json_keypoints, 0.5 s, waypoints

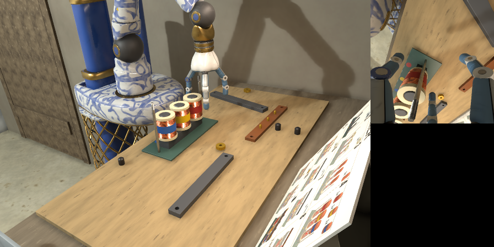R 399 42 103, 0 -1 -100, 98 18 0, 124, tips 0 -72 149, 60 35 149, -60 35 149. Base. Camera 1045 -655 498, -66 60 -46, 70 71 -9
{"arm": {"points": [399.1, 42.3, 222.9, 328.1, 28.6, 103.0, 469.9, 54.6, 102.7], "thumb": [0.0, -71.5, 148.8], "index": [59.8, 34.7, 148.7], "middle": [-60.2, 34.8, 148.7]}, "base": [0.0, 0.0, 0.000]}

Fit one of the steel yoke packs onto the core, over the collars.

{"arm": {"points": [399.4, 41.5, 222.9, 319.6, 26.1, 103.1, 479.0, 55.4, 102.7], "thumb": [0.0, -82.5, 146.2], "index": [70.5, 41.0, 146.7], "middle": [-71.0, 40.6, 146.8]}, "base": [-0.1, 0.4, 0.000]}
